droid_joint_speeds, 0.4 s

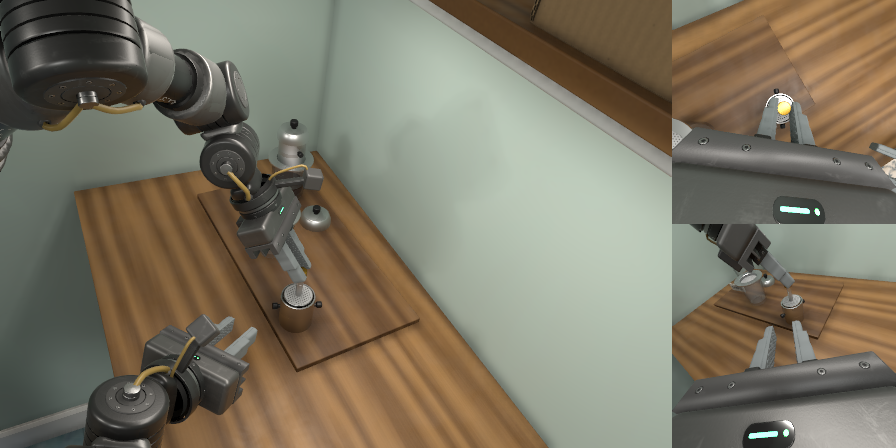R joints 76 8 -77 110 -33 -30 -90, 475 199 138, 27 89 -36, 96 -29 0, 24. L joints 135 -17 130 127 56 -9 -17, 532 337 134, 52 -5 -85, -10 -100 0, 17. Torso joints 649. Camera 587 -217 710, -2 76 -65, 98 13 13

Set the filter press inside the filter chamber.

[0.00, 0.00, 0.00, 0.00, 0.00, 0.00, 0.00, 0.78, -0.06, 0.01, 0.02, 0.00, 0.00, -0.07, -0.02, 0.93, 0.000]
